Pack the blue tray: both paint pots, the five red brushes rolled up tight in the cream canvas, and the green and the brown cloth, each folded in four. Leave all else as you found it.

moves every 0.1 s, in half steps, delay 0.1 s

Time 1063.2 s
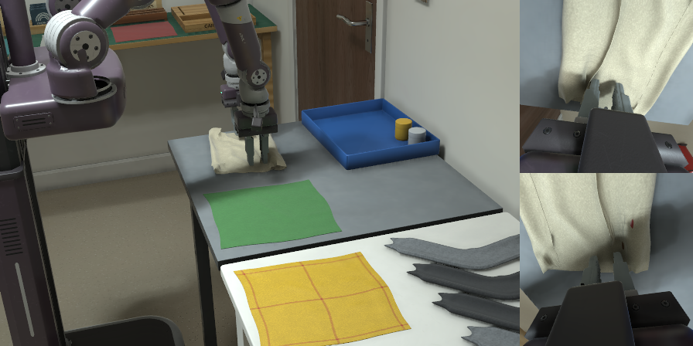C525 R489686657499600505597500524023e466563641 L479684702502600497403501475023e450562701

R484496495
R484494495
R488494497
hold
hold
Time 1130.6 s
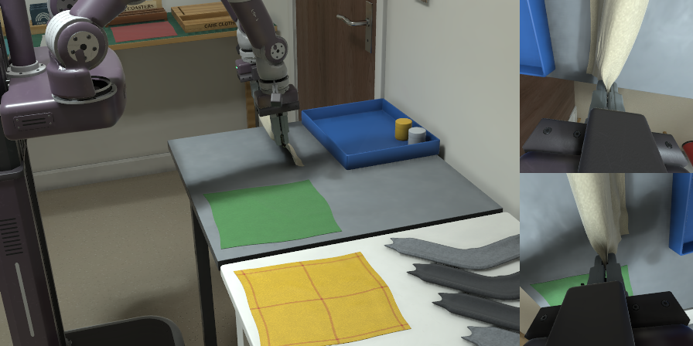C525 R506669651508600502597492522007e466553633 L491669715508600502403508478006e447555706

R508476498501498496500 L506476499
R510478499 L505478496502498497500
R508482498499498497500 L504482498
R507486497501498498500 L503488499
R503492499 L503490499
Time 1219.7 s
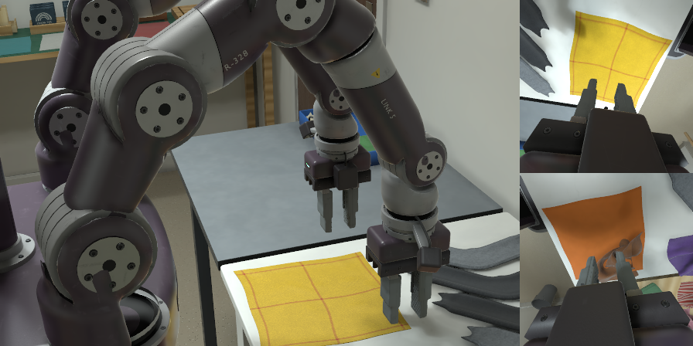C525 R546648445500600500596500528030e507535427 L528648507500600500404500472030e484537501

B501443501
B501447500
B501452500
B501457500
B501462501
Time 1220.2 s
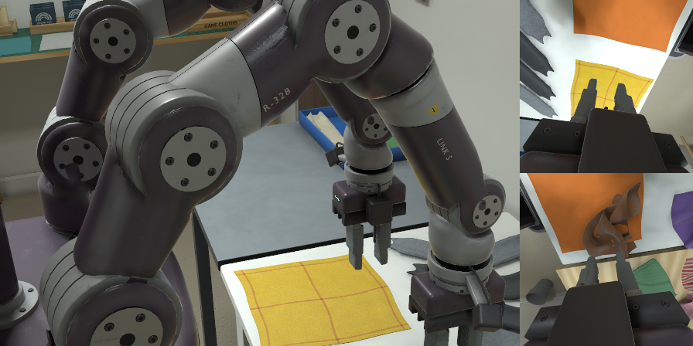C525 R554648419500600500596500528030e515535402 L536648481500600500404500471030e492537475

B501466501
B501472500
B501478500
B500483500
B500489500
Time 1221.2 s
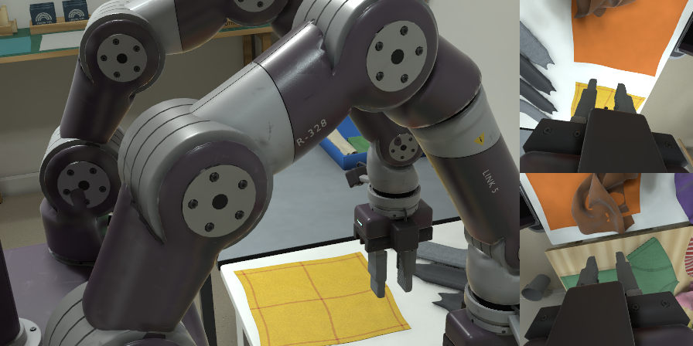C525 R559648405500600500596500528030e520535387 L540649468500600500404500471030e497537461

hold
R500502500 L501502496
R502506501 L503506495500500500503
R507512504 L509512494
R510518507500498500504 L514518490500498500500
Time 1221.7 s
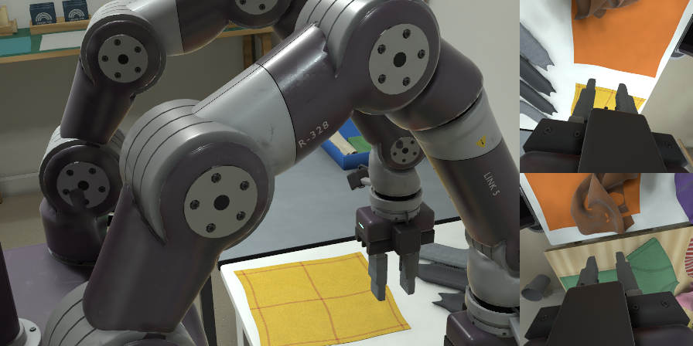C525 R560650406500600500596500528030e521537388 L541650467500600500404500471033e498538461

R512524508 L517524485
R513526506500498500500 L521526483500498500503
R514526507 L521526483
R514526507501498498504 L518526483499498497500
R513526509501498498500 L518526483499498497500
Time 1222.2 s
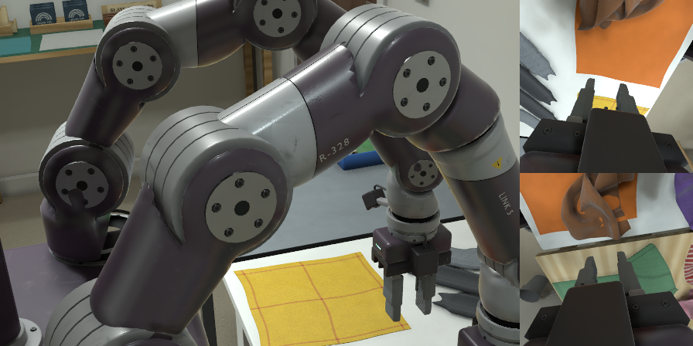C525 R564657408500600500595500530038e526543390 L547657463500600500405500470036e504545459

R513526509500498500500 L521526483500498500504
R513528509500498500500 L521526483500498500500
R514528507501498498504 L521528483
R514528507501498498500 L521528483499498497500
R514526507500498500500 L520526484500496500503
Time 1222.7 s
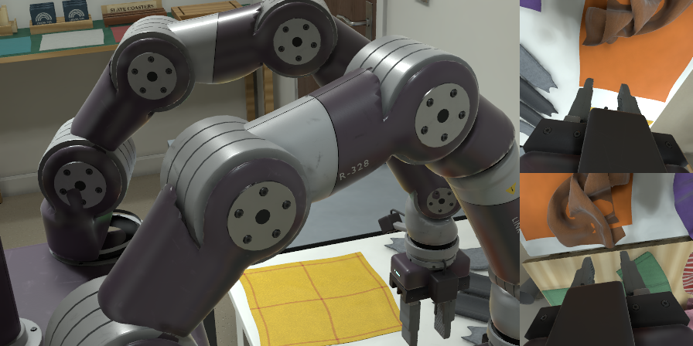C525 R568665410500600500595500532042e530550393 L553665458500600500405500468040e509552456

R512524508500498500500 L517524485
R510520507 L516520487
R507514504501498498500 L511514490499500497500
R503508502 L506508494
hold
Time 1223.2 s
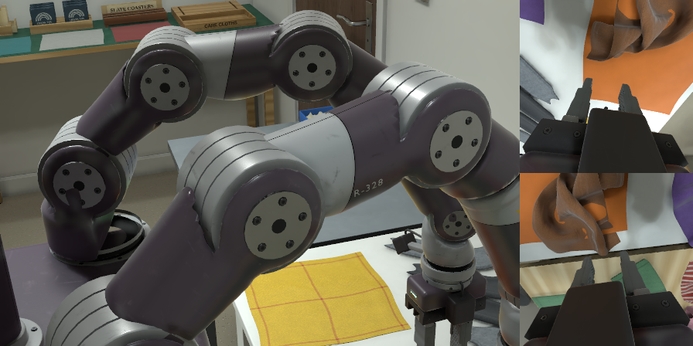C525 R571670411500600500594500533042e533555394 L557670456500600500406500467043e513558454

hold
R500498500
hold
hold
L501500498500502500500
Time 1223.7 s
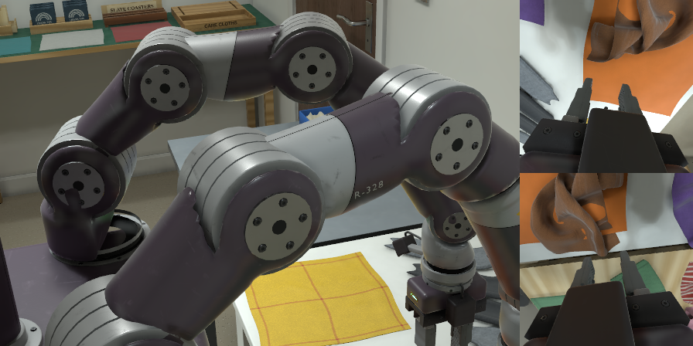C525 R571670411500600500594500533042e533556394 L557670456500600500406500467043e513558454

L502502497500508500500
L505504496500514500500
L508504495500520500500
L510508495500526500500
L512510493500530500500
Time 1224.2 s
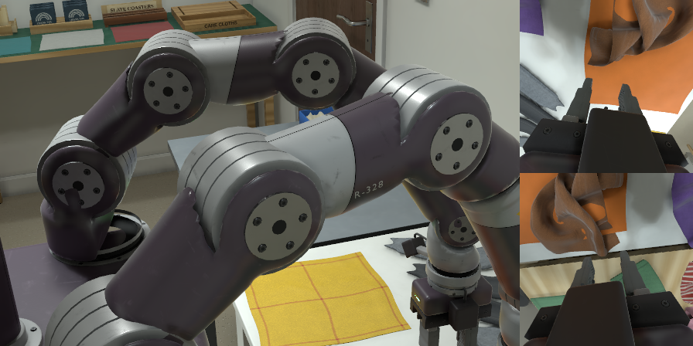C525 R571670411500600500594500533042e533556394 L559672455500600500402500480043e514561454

L513510492501532498500
L512510493501532498500
L512508493500532500500
L512510493500532500500
R497498501 L513510492500532500500
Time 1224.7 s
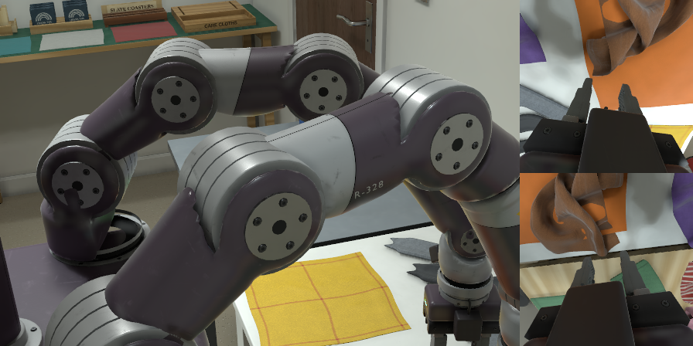C525 R571670411500600500594500533042e533556394 L563675453500600500400499510043e516565453

L512510493500530500500
L512508493498528499500
L509508494499524497500
L505504496501518498500
L504502498500510500500
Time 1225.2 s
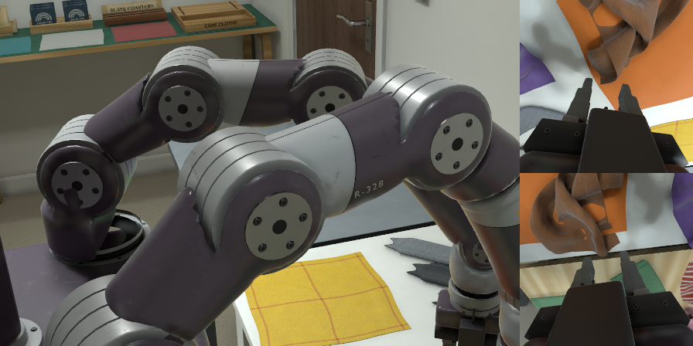C525 R571670411500600500594500533042e533556394 L566677451500600500405500533043e518569452

L501500498500504500500
hold
L497498501
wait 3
L499500502500502500500
L499504502500504500500
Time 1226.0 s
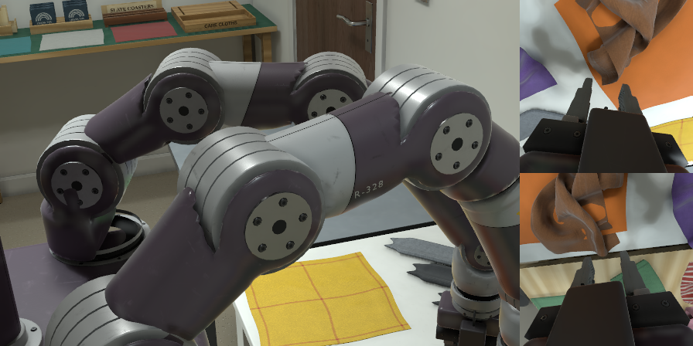C525 R571670411500600500594500533042e533556394 L566678451500600500406500534043e518570452

L499506502500504500500
L498508503498504499500
L498508503499504497500
L496508502501506498500
L497508501500506500500
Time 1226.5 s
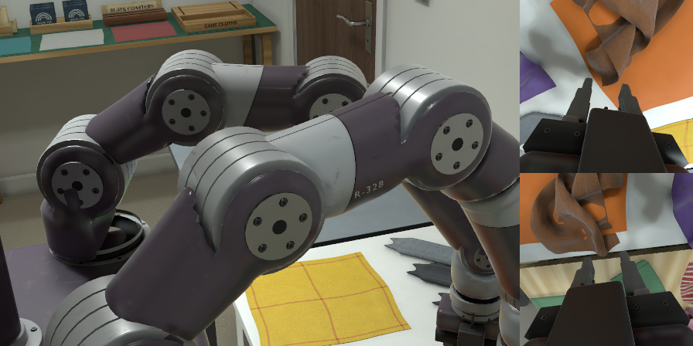C525 R571670411500600500594500533042e533556394 L566680452500600500407500538043e518571452

L499508502500506500500
L498508503
L498510503500502500500
L497510501
L498508499
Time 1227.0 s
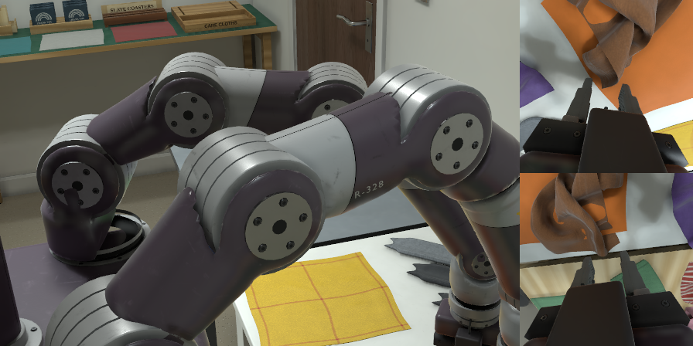C525 R571670411500600500594500533042e533556394 L566683453500600500409500541043e519574453

L498508499
L498508499
L497510501
L497508501
L499506502
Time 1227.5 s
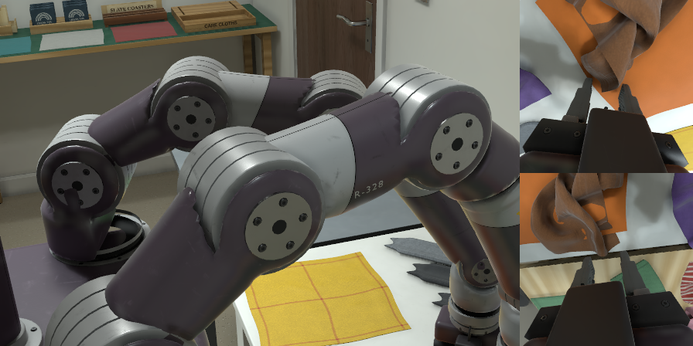C525 R571670411500600500594500533042e533556394 L566685452500600500409500541043e520576452

L500504500
hold
hold
hold
L497498501500500500489
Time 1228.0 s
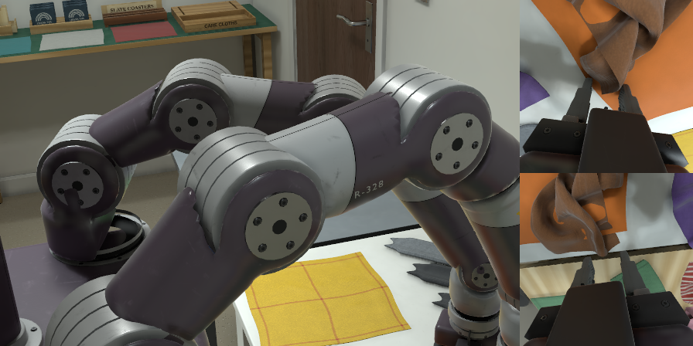C525 R571670411500600500594500533042e533556394 L566686453500600500409500541043e520577452

L497500501
hold
hold
L498498499500500500488
hold
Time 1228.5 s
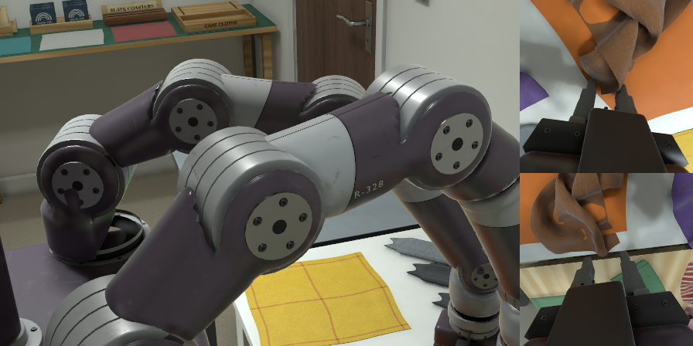C525 R571670411500600500594500533042e533556394 L566687453500600500409500541020e520577453

hold
L497498501501500498490
hold
L498500499500500500497
hold
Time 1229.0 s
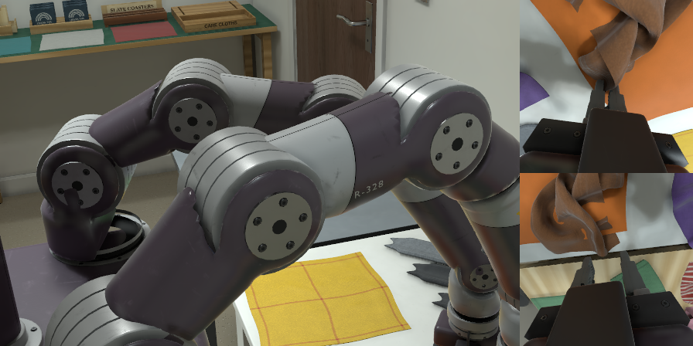C525 R571670411500600500594500533042e533556394 L566687452500600500409500541005e520577452

L498498499500500500504
hold
L497498501500500500495
hold
hold
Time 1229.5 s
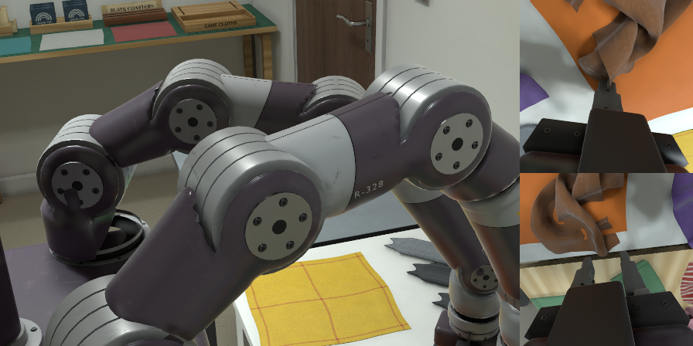C525 R571670411500600500594500533042e533556394 L566687452500600500409500541002e520577452

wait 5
R498500499
R498504499
R498510499500502500500
R501514498500504500500
R501518498498504499500
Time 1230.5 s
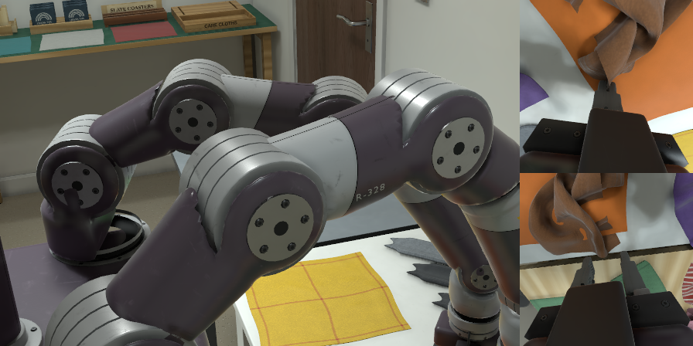C525 R571672411500600500595500532042e534557394 L566687452500600500409500541002e520577452

R501520498498504499500
R501520498500504500500
R501520498500506500500
R501522498500506500500
R501522498
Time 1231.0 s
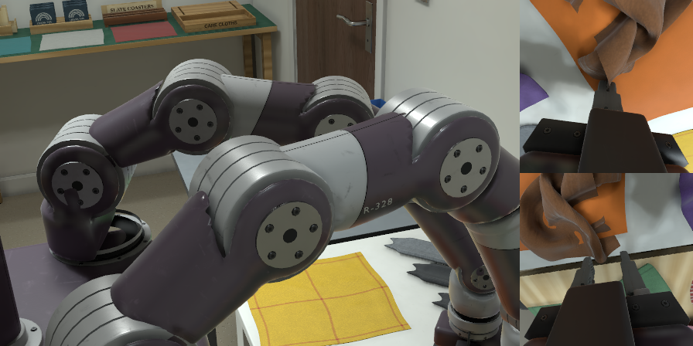C525 R572678411500600500596500528042e536562395 L566687452500600500409500541002e520577452

R501522498500502500500
R498520499
R498520499
R498520499
R497520501
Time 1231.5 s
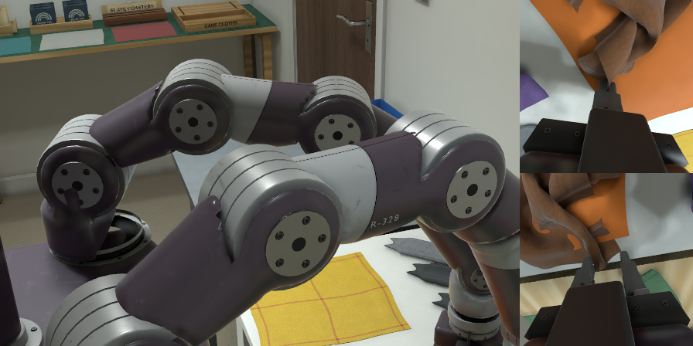C525 R572684410500600500596501527042e538567395 L566687452500600500409500541002e520577452

R497516501
R500510500
R500506500
hold
hold
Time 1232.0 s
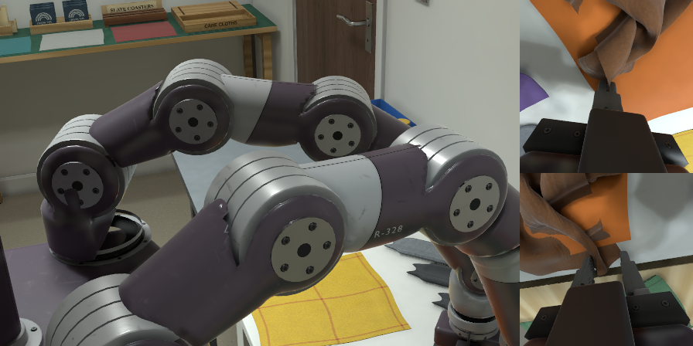C525 R572687410500600500596500527042e538570396 L566687452500600500409500541002e520577452

R497498501
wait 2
R498500499
R498502499
R498502499
R497502501
R497504501
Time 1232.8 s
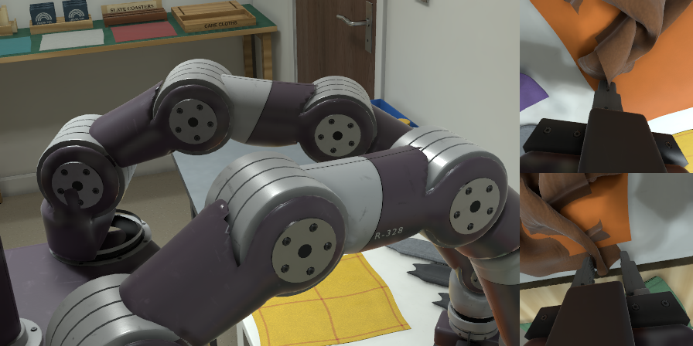C525 R572688410500600500596500527042e538571396 L566687452500600500409500541002e520577452

R497504501
R498504499
hold
R498498499
hold
hold
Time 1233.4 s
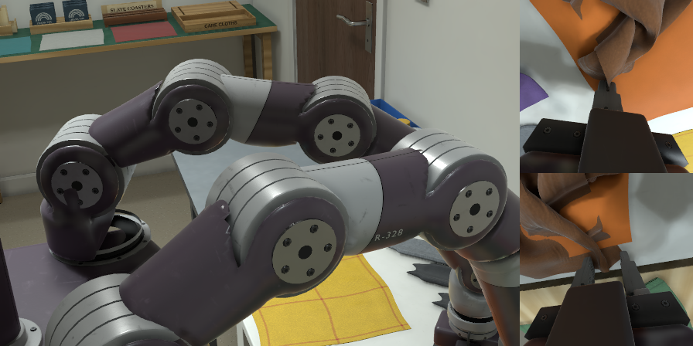C525 R572689410500600500596500527042e539571396 L566687452500600500409500541002e520577452

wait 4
R497500501
R497502501
hold
R498502499500500500494
R497502498
R496502499500500500490
R494502498
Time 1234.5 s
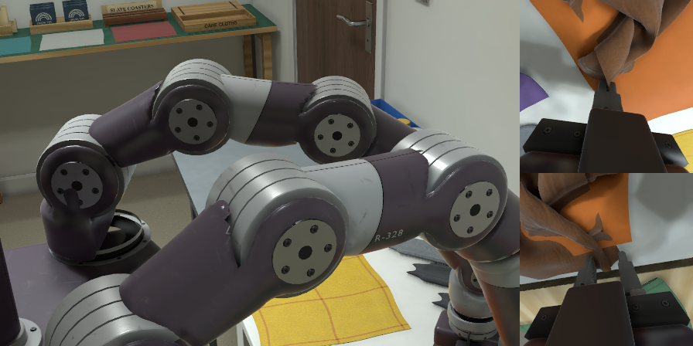C525 R572689410500600500596500527032e539571396 L566687452500600500409500541002e520577452

R494502498500500500492
R492502497
R494504498500500500494
R494502498
R494502498500500500494
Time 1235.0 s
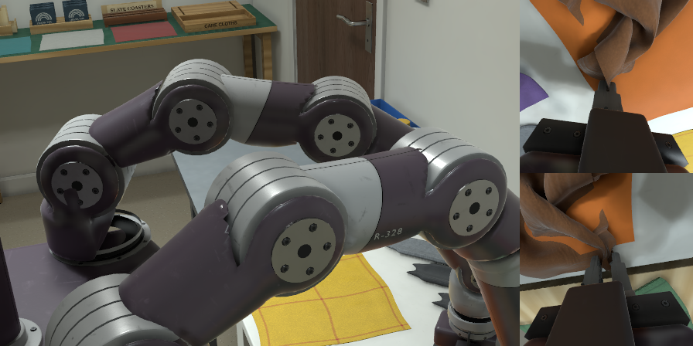C525 R571689410500600500596500527018e538571396 L566687452500600500409500541002e520577452

R494502498
R494502498498500499495
R494502498
R494502498
R492502497
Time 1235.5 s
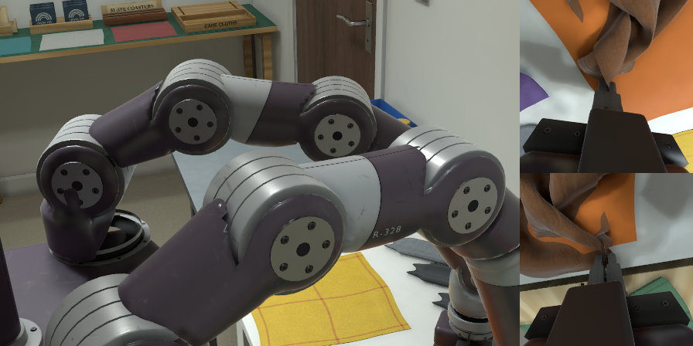C525 R570689410500600499596500527007e538570396 L566687452500600500409500541002e520577452

R492502497
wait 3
R496504499
hold
hold
R498500499500500500500
R497502498
R497500498500500500495
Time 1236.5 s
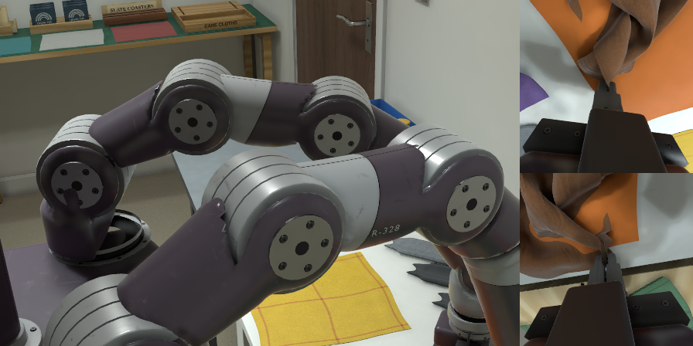C525 R570689410500600499596500527006e538570396 L566687452500600500409500541002e520577452

hold
hold
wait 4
R496498499 L497496501500498500500
R497494501 L496492499500496500500
R498488499 L494488501500492500500
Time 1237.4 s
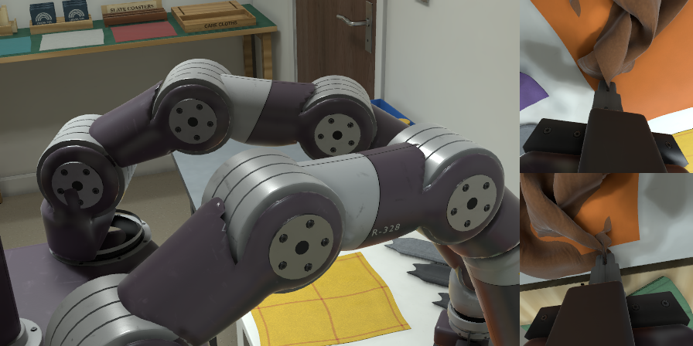C525 R569688410500600499596500527004e538570396 L566686453500600500408500540002e520576452

R500480500 L493484500500486500500
R498476499 L492480502500484500500
R498474499502500501500 L490478501500482500500
R498476499 L489476502500482500500
R501474498 L489476502500480500500
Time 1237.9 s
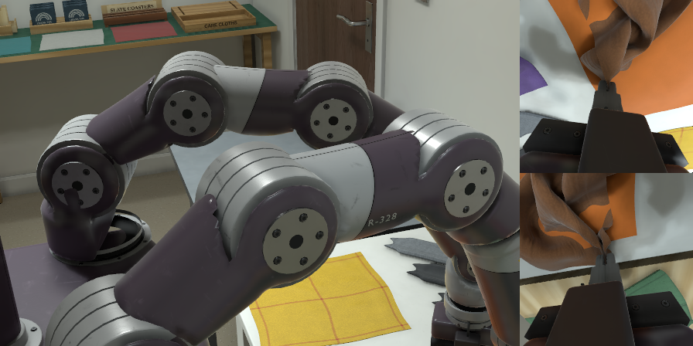C525 R570683410500600500596500527004e537565395 L564682453500600500404500527002e518571453

R499474497 L492476502500482500500
R498474499 L489476502500482500500
R497476498 L489476502500482500500
R498474499 L489476502499482502500
R499474497 L486478503499484502500
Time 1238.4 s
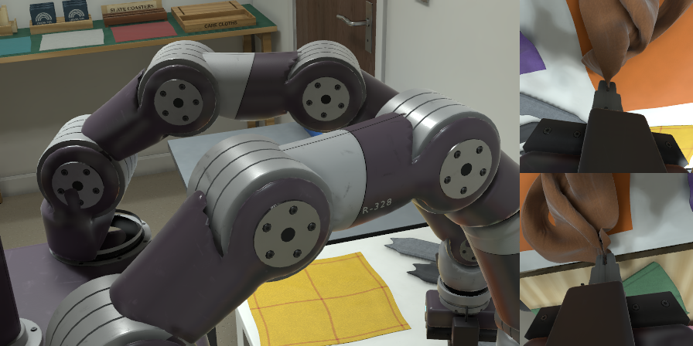C525 R570677409500600500596500527004e535560394 L562676453500600500401500510002e516565453

R498476496 L486478503500482500500
R498476496 L489478502500482500500
R497474498 L489476502500482500500
R499474497 L489476502500482500500
R499476497 L486478503500484500500
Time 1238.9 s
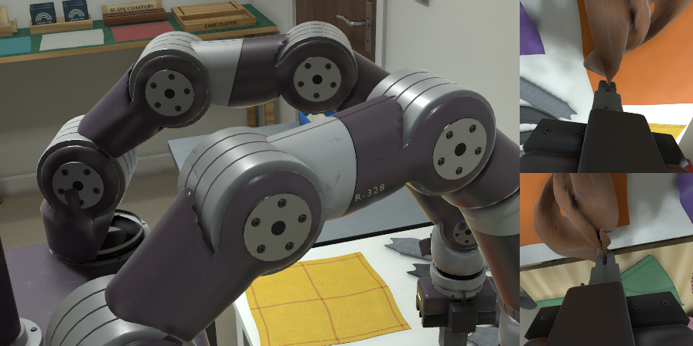C525 R570671408500600500596500527004e533555392 L559670454500600500400500494002e514559453

R499478497 L489478502500486500500
R498480499 L489482502500486500500
R497484498 L493486503500490500500
R498488499 L494490501499494502500
hold
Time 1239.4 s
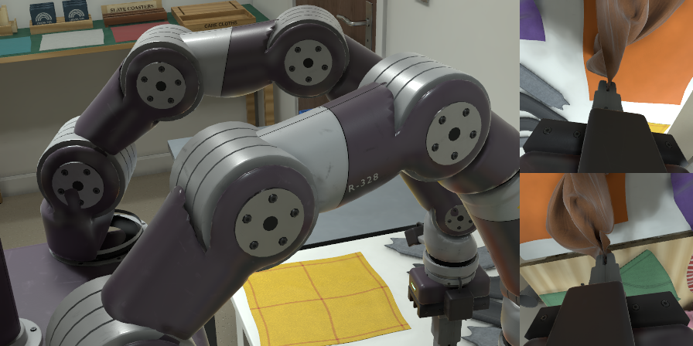C525 R570666408500600500596500527004e532552392 L557666455500600500401500484002e512556454

L497498501500498500500
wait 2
L498498499
hold
R498494499 L498494499
R497488498 L496488499
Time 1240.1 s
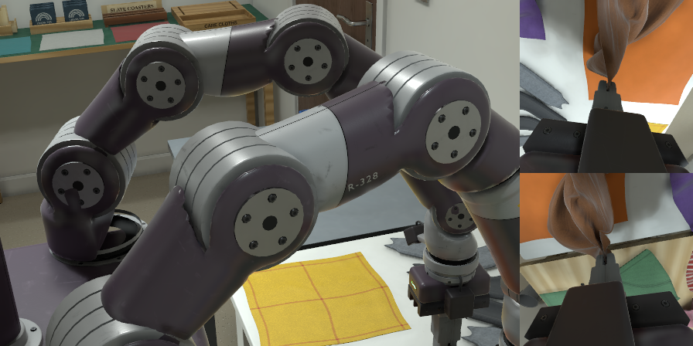C525 R570666408500600500596500527004e532552391 L557666455500600500401500483002e512555454

R497480498501498498500 L496480499501498498500
R495474497 L494472498501496498500
R496466495 L494466498
R496462495499500497500 L491462499500496500500
R496460495 L494460498501496498500
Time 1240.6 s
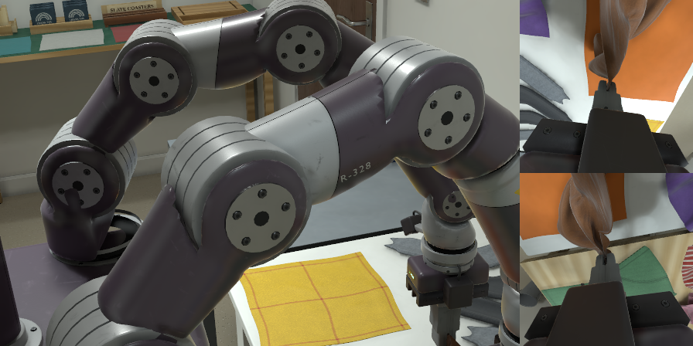C525 R569660407501600501596499528004e529546390 L556660454501600500402501481002e508550454

R495460497 L494460498501496498500
R495460497500498500500 L492460497501496498500
R496460495501498498500 L491460499500496500500
R494460494 L493460500499496497500
R493462496 L493462500499494497500
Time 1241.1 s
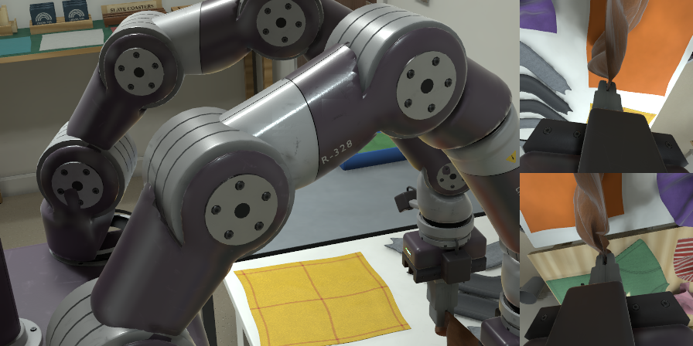C525 R569650406503600501596497528004e524539387 L555650454502600501403502478002e503542453

R494462498499498497500 L491462499
R492460497 L491460499501498498500
R492460497501500496500 L490460501502498497500
R492460497503500495500 L488460500501498496500
R491462496503500495500 L488462500501498496500
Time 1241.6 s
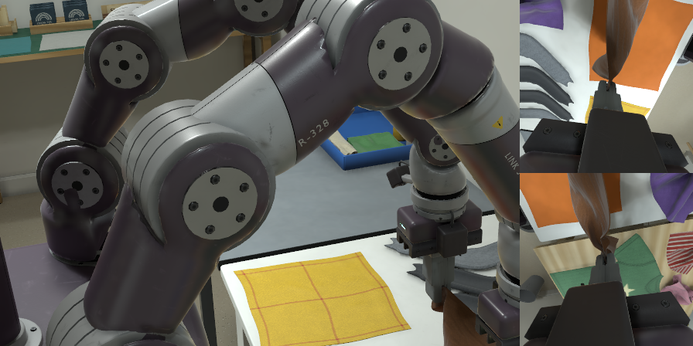C525 R568640405505600501596494529004e518532385 L553640454505600502403506475002e497535453

R489462498501500496500 L490462501501498496500
R489462498501500496500 L488462500502498497500
R489462498501500496500 L488460500502498494500
R488462497501500496500 L487462501
R487462498501500496500 L487462501501500496500
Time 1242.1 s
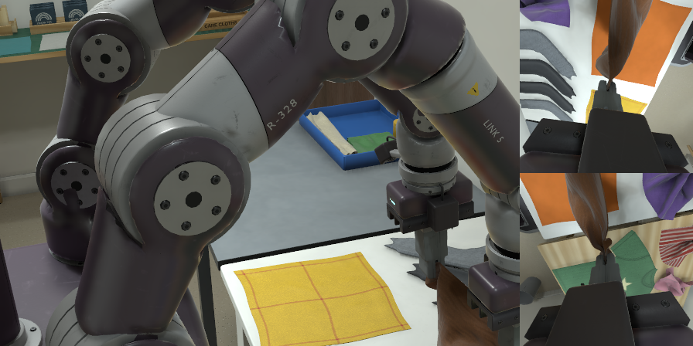C525 R566630405510599503595490529004e511526382 L551630454510599503404510473002e490529453

R489462498501500496500 L487462501502498497500
R489462498503500495500 L490460501503498495500
R489462498503500495500 L490462501502498494500
R489462498501500496500 L488462500
R489464498501500496500 L488464500501498496500
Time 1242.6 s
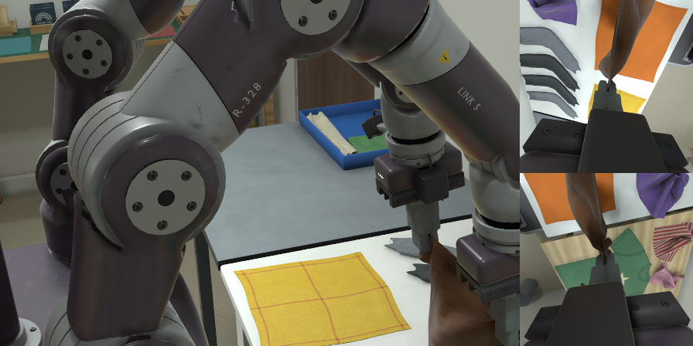C525 R563621404514599505595485528004e503521379 L548621454514599504405515473002e482524453

R489470498501500496500 L490468501
R493478500 L493478500501500498500
R496486499 L494486501501500498500
R498492499 L497494501
R498496499501500498500
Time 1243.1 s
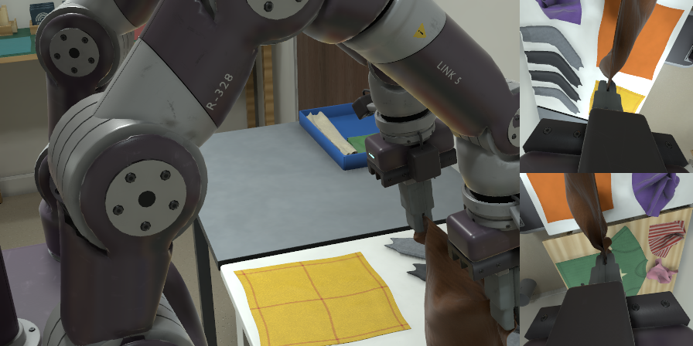C525 R562615404516599505594483528004e500519377 L547615454516599505406517472002e478521453

hold
hold
hold
hold
hold
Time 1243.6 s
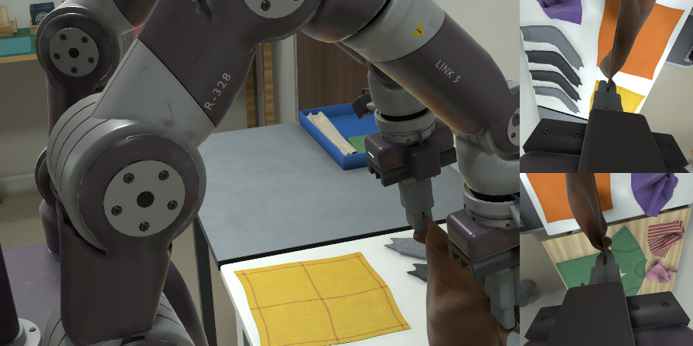C525 R562615404517598505594482528004e499519377 L547615454516599505406517472002e478521453

hold
hold
hold
hold
hold
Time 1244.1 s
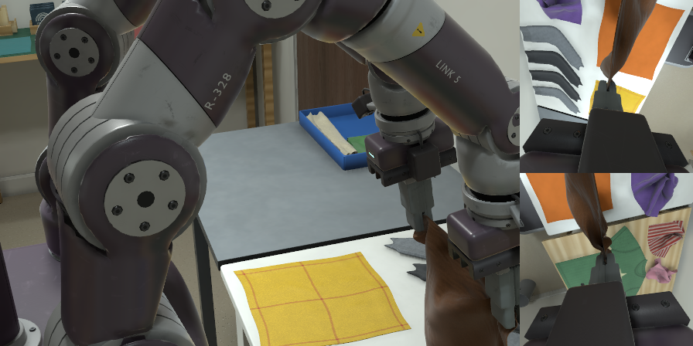C525 R562615404517598505594482528004e499519377 L547615454516599505406517472002e478521453

hold
hold
hold
hold
hold
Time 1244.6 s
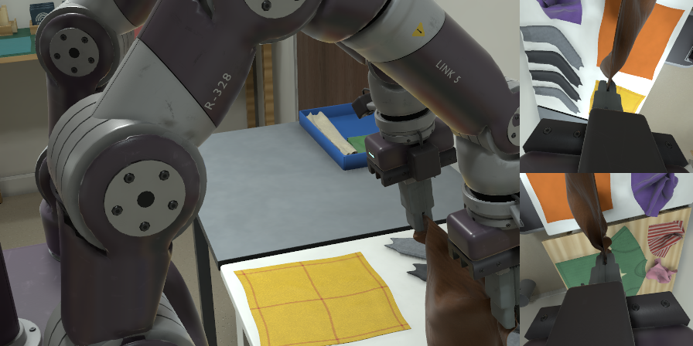C525 R562615404517598505594482528004e499519377 L547615454516599505406517472002e478521453

hold
hold
B500503500
B500508500
B499514500
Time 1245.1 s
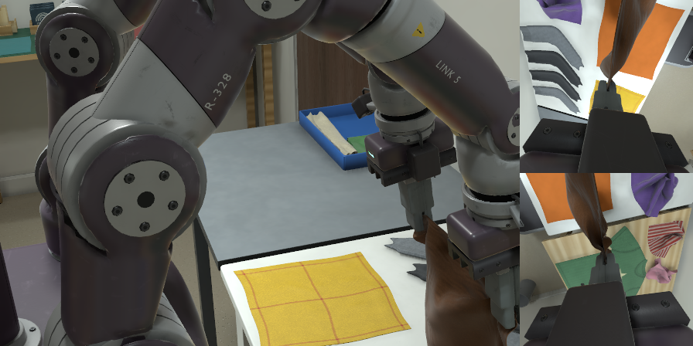C525 R561615404517598506594482528004e499519378 L547615455516599505406517472002e478521454

B499521499
B498527499
B498533499
B498539500
B498545499
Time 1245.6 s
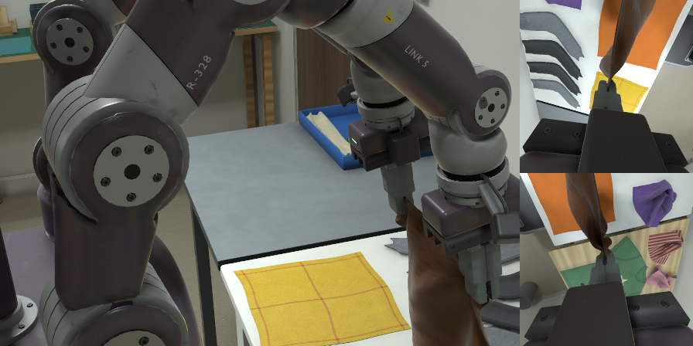C525 R556615418517598505594482528004e494519392 L541615469516599505405517472002e473521468

R498498503 B497550499
B497554499
B497558499
B497563498
B497567498
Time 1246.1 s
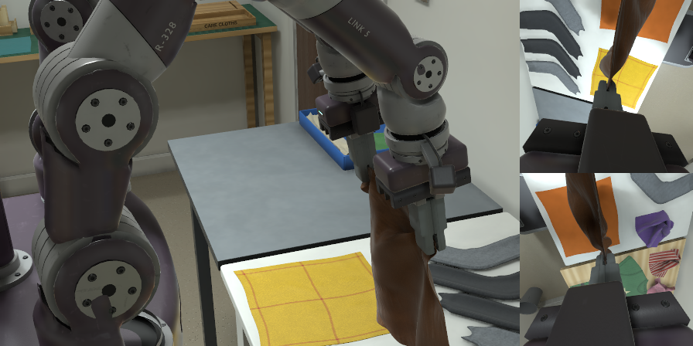C525 R547615445517598505594482528004e484518419 L532615496516599505405517473002e463521495

B496569499
B496571499
B496574498
B496576498
B496576498
